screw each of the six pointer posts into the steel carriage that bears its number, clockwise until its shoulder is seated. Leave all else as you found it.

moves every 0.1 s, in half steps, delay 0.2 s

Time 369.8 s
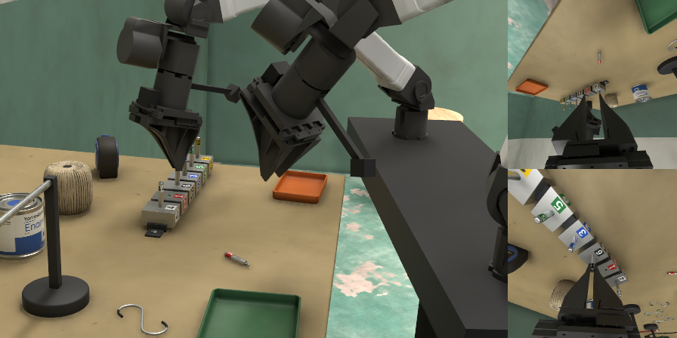C518 R474597546482598490542499409007 L509580489458581542429500430024

R499500506495626496500
R501500507495628496500
R500500504495630496500
R500500504493630495500
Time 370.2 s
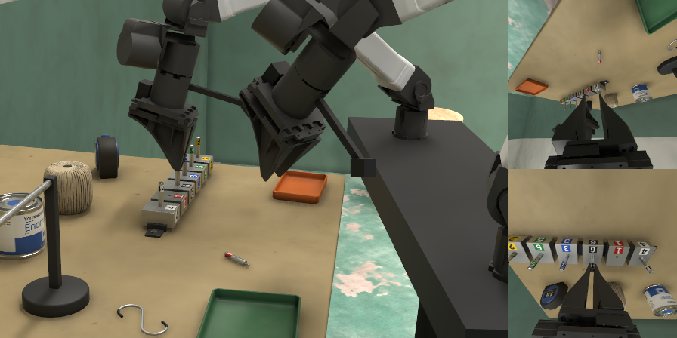C518 R474596547481598506458498409007 L509580489458581542429500430024

R500500504493616495511
R502500496493534497500
R503500488496442500500
R502500490497388501500
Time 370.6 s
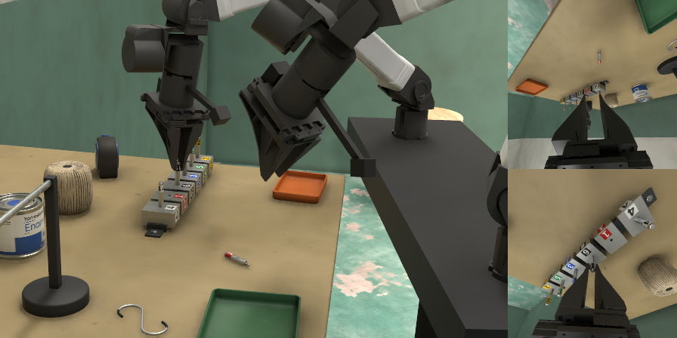C518 R474597546488599512416496446018 L509580489458581542429500430024

R500498496501372503500
R500498496500370504500
R495500496501372507500
R498502495502372505500
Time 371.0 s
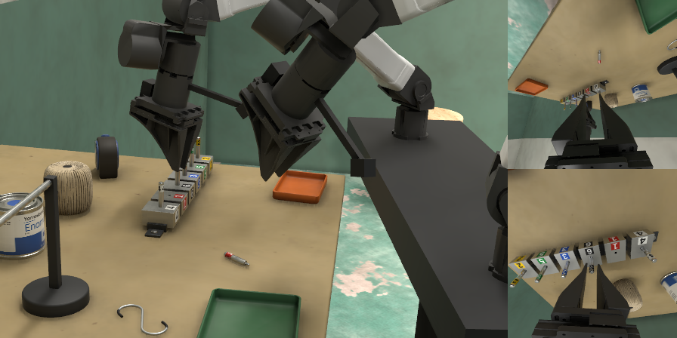C518 R474596546481598499486496401018 L509580489458581542429500430024

R502502494503372503500
R502502494501370503500
R502504494501372503500
R504504495501374503500
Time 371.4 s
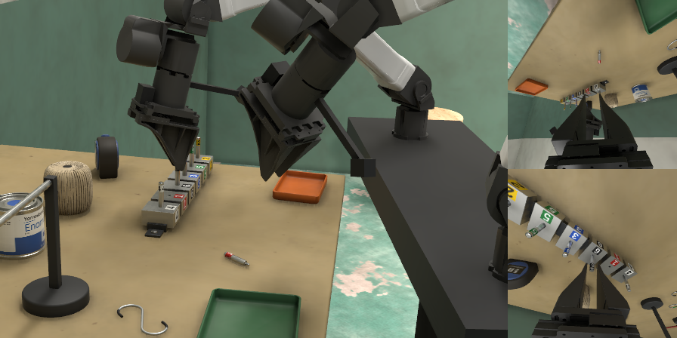C518 R474596546486598485567498426018 L509580489458581542429500430024

R504504495501372503500
R504504495501374503500
R504504495501372503500
R504504495501372503500
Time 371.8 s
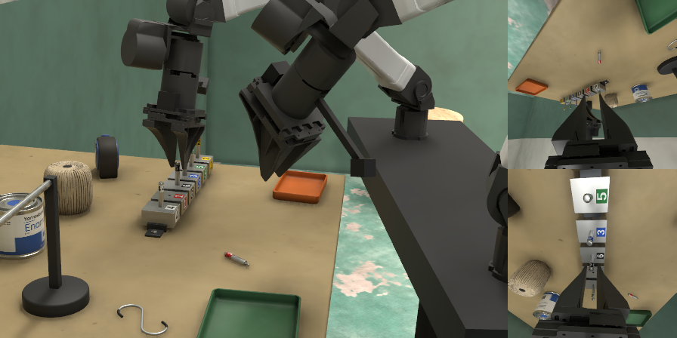C518 R475596546498598480600501493018 L509580489458581542429500430024

R503504497501380503500
R503504497499420502500
hold
R508504497501492498500
